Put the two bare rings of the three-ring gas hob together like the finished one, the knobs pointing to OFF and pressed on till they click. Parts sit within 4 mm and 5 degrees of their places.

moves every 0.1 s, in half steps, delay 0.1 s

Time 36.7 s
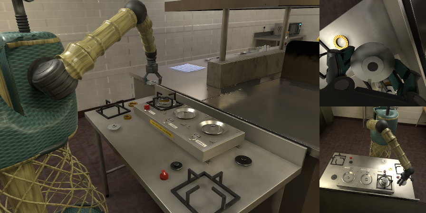C523 R485621643500600500597500477097e470497545

R567498385498514501500
R566498388498514501500e542460427
R566498388500516500500e541464425
R566500388500516500500e536468425
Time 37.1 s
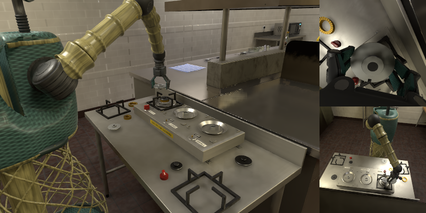C523 R499621619500600500594500467097e479487529

R566500388497514499500e535472426
R565498389497514499500
R565498389498512501500
R565498389500512500500
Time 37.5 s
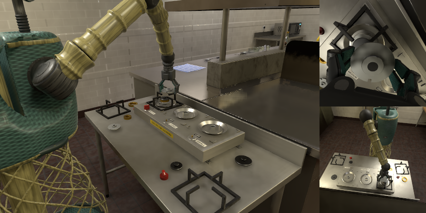C523 R513621595500600500590500457097e487481513

R565500389500512500500
R564506392499512498500e530492426
R562516397497510499500e531502433
R554530411498508501500
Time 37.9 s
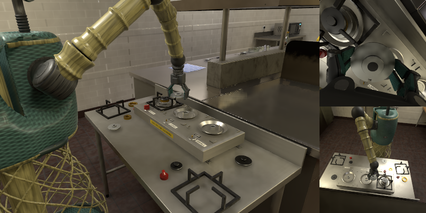C523 R527622571500600501586500449097e493477496

R542542431498506501500
R526548456499504498500
R514546476
R503534489
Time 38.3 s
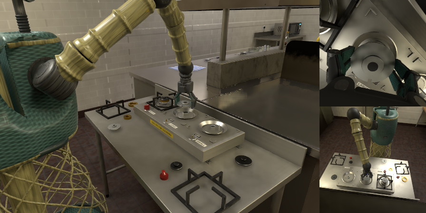C523 R535631558500600500584500446097e499481488

R500522496
R500508500
hold
hold
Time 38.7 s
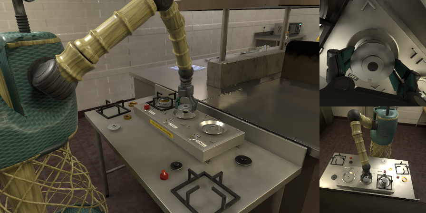C523 R535636557500600500584500446097e500483490

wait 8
R498500501
hold
hold
R498498501
hold
hold
R500504500500502500500
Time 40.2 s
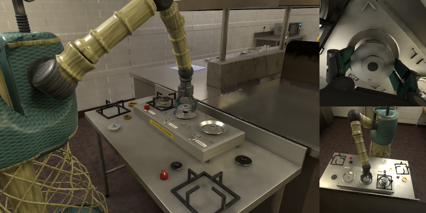C523 R535636557500600500584500446097e500483490

R500508500
R498510501
R498510501
R498510501
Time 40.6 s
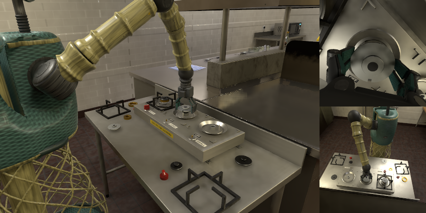C523 R535638557500600500584500445097e501484491

R500510500
R500510500
R498512501
R498510501
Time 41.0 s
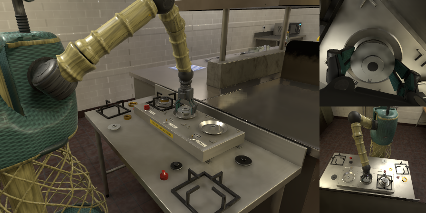C523 R535640557500600500584500445097e501486492

R498508501
R498510501
R498508501
R498504501
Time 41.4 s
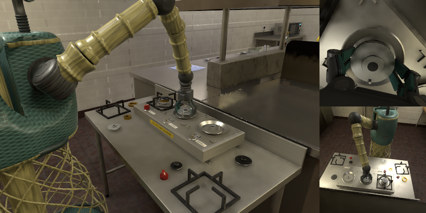C523 R535642557500600500584500445097e502487493

hold
hold
R498498501
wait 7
R498498501500500500514
hold
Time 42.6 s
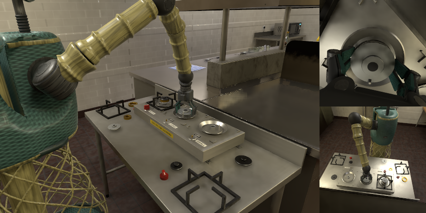C523 R535642557500600500584500445097e502487494

hold
hold
R500496500
R500482500
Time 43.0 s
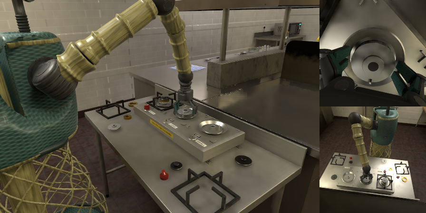C523 R535642557500600500584500445112e502487494

R493466499
R462456498
R430458497
R400474496
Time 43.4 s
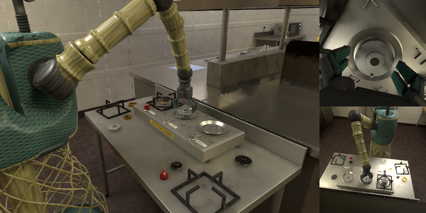C523 R532636557500600500584500445112e499482492

R382492497
R376504495
R376508495501500502497e441466546
R376510495e440472549
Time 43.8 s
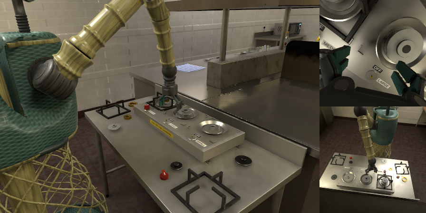C523 R509633556501600500584499445112e486471500

R376508495e433474557
R376510495e426476564
R375510498e420482567
R377510497e418486566
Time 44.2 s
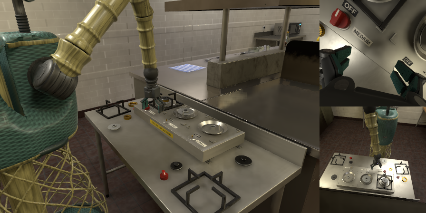C523 R482635555501600501584500445109e470465513

R376510495498500501497e412488564
R376512495
R388510495
R433506498e461500524
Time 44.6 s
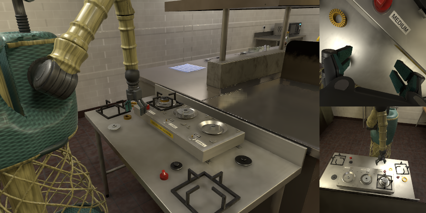C523 R456638554501600500584499445106e449462528

R478502501e510502497
Re533502484
Re534502483
Re532504483
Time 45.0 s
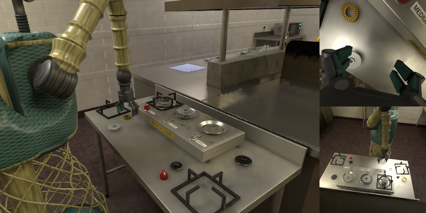C523 R447638554500600500584500445106e445462531

Re532504483
Re536506482
R502500499e541506480
Re547508477
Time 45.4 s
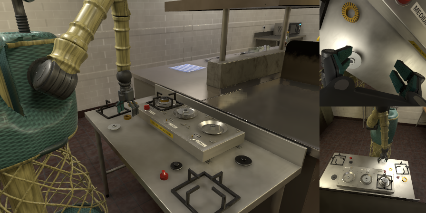C523 R447638554500600500584500445106e452463527

R477502499e526510490
R428510498e480508527
R398516497500500500497e427506558
R398516497500500500497e407504567
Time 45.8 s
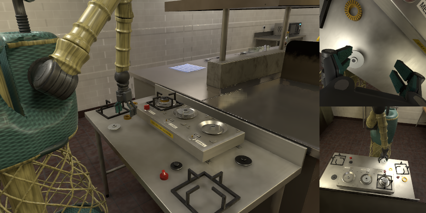C523 R441639554500600500584500445106e456465527

R421516498e434510550
R452518496e473516531
R479516495e500516516
R493508499
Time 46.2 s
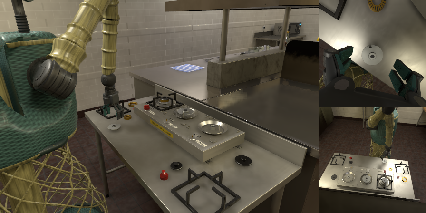C523 R424643553501600500584499445103e441467538

hold
R498498501
hold
hold
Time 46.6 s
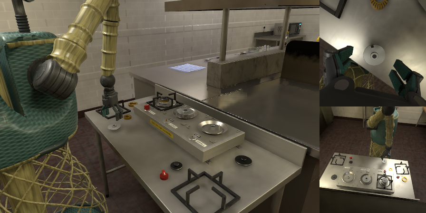C523 R423644553500600500584500445103e442468539

hold
hold
R502524495e562534500
R507548492e608570505
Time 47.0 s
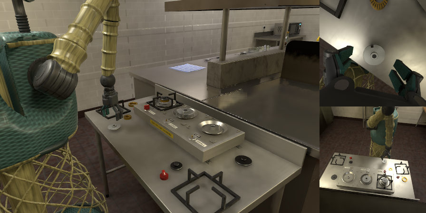C523 R423644553500600500584500445103e442468539

R510566492e606588515
R505568497e581588522
R497552499e554570518
R496532500e532544512
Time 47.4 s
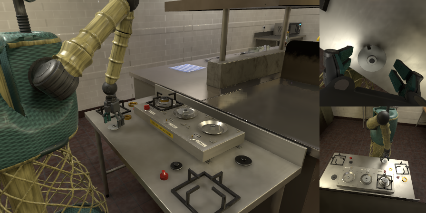C523 R424656552500600500584500445103e462484541

R500514500e516520505
R502504499e506506499
Re502500499
hold
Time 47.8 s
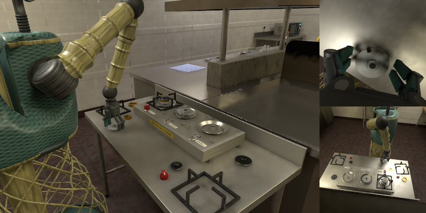C523 R424661552500600500583500445103e466490543

hold
R500500500500500500465
hold
hold
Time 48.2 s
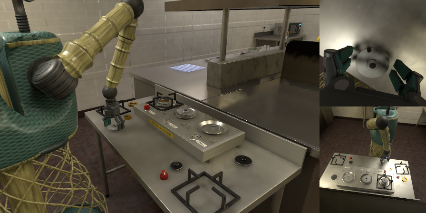C523 R424660552500600500584500445100e466490543

hold
hold
hold
R500482500
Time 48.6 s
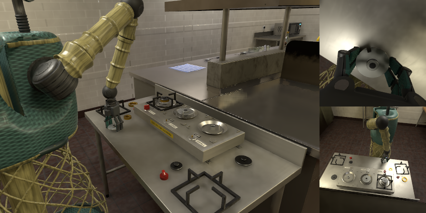C523 R424660552500600500584500445077e466490543

R502458499500502500500e464446484
R509428495500510500500e438408466
R519406494500518500500e442392440
R541402487500524500500e474396411
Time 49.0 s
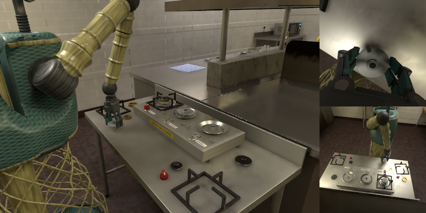C523 R425652551500600500582500443077e460480539

R566410480500530500500e517416390
R592432472499538503500e557448380
R608456468499542503500e584476379
R618478465500546500500e585498389
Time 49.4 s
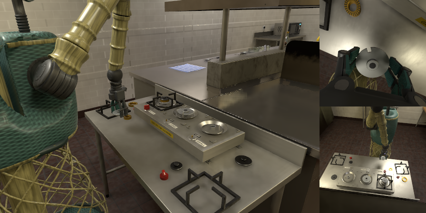C523 R438633547500600501567501426077e462461517

R622492465499548498500e572506406
R622498465499552498500e561510416
R622500465499554498500e554512420
R623500462499556498500e549514423
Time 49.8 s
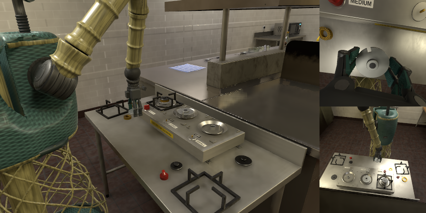C523 R463630540499600501537501407077e479462494

R624500464499556498500e544516426
R624500464499556498500e538516431
R622500465499556498500e533518436
R624498464499556498500e529520441
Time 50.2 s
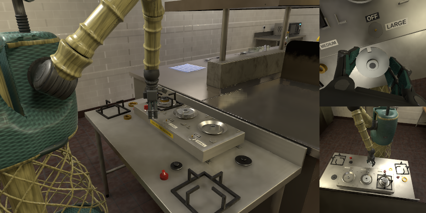C523 R489631532499600501497501400077e490466476

R625500466499556498500e527520446
R625500466499554498500e527524453
R624500464498552496500e525524459
R622498465498550496500e524526461
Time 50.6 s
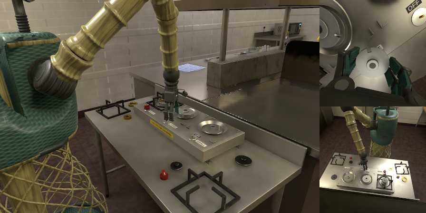C523 R515631525499600501457500410077e497471462

R622498465499546498500
R621500463499542498500
R618502465499538498500e526534477
R604504470499532498500e525534479
